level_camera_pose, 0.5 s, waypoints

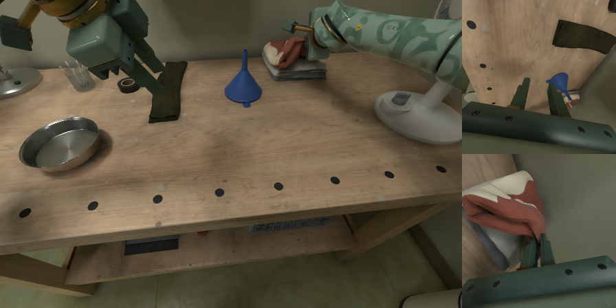R 230 245 645, 6 46 89, -5 -88 46, 7. L -124 172 310, 26 89 38, -10 -37 92, 34. Base. Head 0 50. Camera 1237, 0 77 64, 100 0 0
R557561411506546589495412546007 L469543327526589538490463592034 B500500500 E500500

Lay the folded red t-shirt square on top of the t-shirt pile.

R557565410515543589481413545000
